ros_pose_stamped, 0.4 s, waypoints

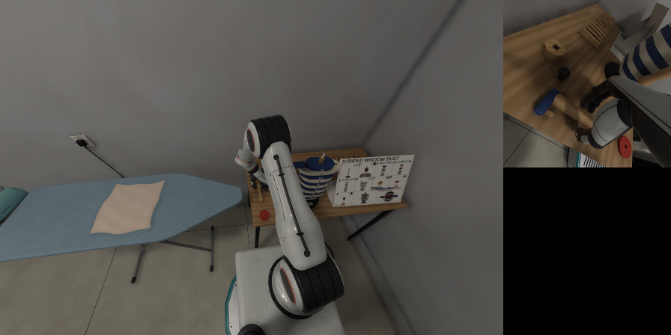R 598 20 27, -7 18 -98, -2 -98 -17, 50, tips 21 31 177, 34 102 177, 9 102 178, -14 57 94, -30 56 85. Base. Camera 18 147 921, 64 -8 -76, -13 -99 0
pose: {position: {x: 0.5981, y: 0.0197, z: 0.0274}, orientation: {x: -0.995, y: 0.005, z: 0.038, w: 0.088}}
gripper: {position: 0.0500}
thumb: {thumb_x: 0.0210, thumb_y: 0.0308, thumb_z: 0.1767}
index: {index_x: 0.0336, index_y: 0.1018, index_z: 0.1773}
middle: {middle_x: 0.0087, middle_y: 0.1022, middle_z: 0.1776}
ring: {ring_x: -0.0141, ring_y: 0.0571, ring_z: 0.0938}
little: {little_x: -0.0300, little_y: 0.0556, little_z: 0.0845}
base: {forward: 0.0000, left: 0.0000, turn_left: 0.000}

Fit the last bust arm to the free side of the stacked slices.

pose: {position: {x: 0.5974, y: 0.0203, z: 0.0249}, orientation: {x: -0.995, y: 0.005, z: 0.039, w: 0.089}}
gripper: {position: 0.0427}
thumb: {thumb_x: 0.0210, thumb_y: 0.0368, thumb_z: 0.1767}
index: {index_x: 0.0333, index_y: 0.0963, index_z: 0.1779}
middle: {middle_x: 0.0087, middle_y: 0.0972, middle_z: 0.1776}
ring: {ring_x: -0.0142, ring_y: 0.0571, ring_z: 0.0941}
little: {little_x: -0.0301, little_y: 0.0548, little_z: 0.0845}
base: {forward: 0.0001, left: 0.0001, turn_left: 0.000}
